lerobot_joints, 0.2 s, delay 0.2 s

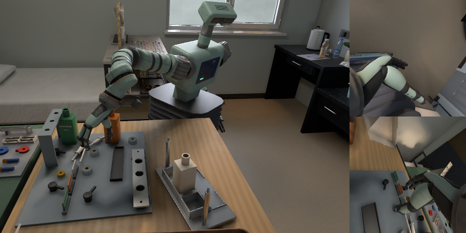R joints 89 122 -91 64 -127 87 -142, 274 -817 1035, -2 -1 -100, -13 -99 1, 58, tips 12 4 104, 18 74 105, 3 74 105. L joints -50 7 -2 105 106 -32 59, 147 241 594, 82 -57 -10, -7 -26 96, 81, tips 13 10 103, 18 -89 104, 3 -90 105. Torso joints 179. Base. Camera 836 -1158 1469, -55 69 -47, 76 64 4
{"right_j1.pos": 89.4, "right_j2.pos": 121.6, "right_j3.pos": -90.6, "right_j4.pos": 63.9, "right_j5.pos": -127.3, "right_j6.pos": 86.8, "right_j7.pos": -141.7, "right_grip.pos": 72, "right_thumb_x.pos": 12.5, "right_thumb_y.pos": 3.8, "right_thumb_z.pos": 104.3, "right_index_x.pos": 17.6, "right_index_y.pos": 74.2, "right_index_z.pos": 105.2, "right_middle_x.pos": 3.1, "right_middle_y.pos": 74.3, "right_middle_z.pos": 105.2, "left_j1.pos": -49.5, "left_j2.pos": 7.1, "left_j3.pos": -1.7, "left_j4.pos": 104.7, "left_j5.pos": 106.3, "left_j6.pos": -32.4, "left_j7.pos": 58.9, "left_grip.pos": 100, "left_thumb_x.pos": 12.7, "left_thumb_y.pos": 10.3, "left_thumb_z.pos": 103.3, "left_index_x.pos": 17.8, "left_index_y.pos": -89.0, "left_index_z.pos": 104.3, "left_middle_x.pos": 3.5, "left_middle_y.pos": -89.5, "left_middle_z.pos": 105.2, "t1.pos": 178.6, "forward.pos": 0.0, "left.pos": 0.0, "turn_left.pos": 0.0}

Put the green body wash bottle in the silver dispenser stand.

{"right_j1.pos": 89.3, "right_j2.pos": 121.6, "right_j3.pos": -90.4, "right_j4.pos": 64.3, "right_j5.pos": -127.7, "right_j6.pos": 87.2, "right_j7.pos": -140.9, "right_grip.pos": 72, "right_thumb_x.pos": 12.4, "right_thumb_y.pos": 4.2, "right_thumb_z.pos": 104.3, "right_index_x.pos": 17.6, "right_index_y.pos": 74.4, "right_index_z.pos": 105.2, "right_middle_x.pos": 3.2, "right_middle_y.pos": 74.5, "right_middle_z.pos": 105.3, "left_j1.pos": -49.4, "left_j2.pos": 7.2, "left_j3.pos": -1.7, "left_j4.pos": 104.6, "left_j5.pos": 106.1, "left_j6.pos": -32.3, "left_j7.pos": 59.1, "left_grip.pos": 100, "left_thumb_x.pos": 12.7, "left_thumb_y.pos": 10.3, "left_thumb_z.pos": 103.3, "left_index_x.pos": 17.8, "left_index_y.pos": -89.0, "left_index_z.pos": 104.3, "left_middle_x.pos": 3.5, "left_middle_y.pos": -89.5, "left_middle_z.pos": 105.2, "t1.pos": 178.7, "forward.pos": 3.6, "left.pos": 3.5, "turn_left.pos": -0.5}
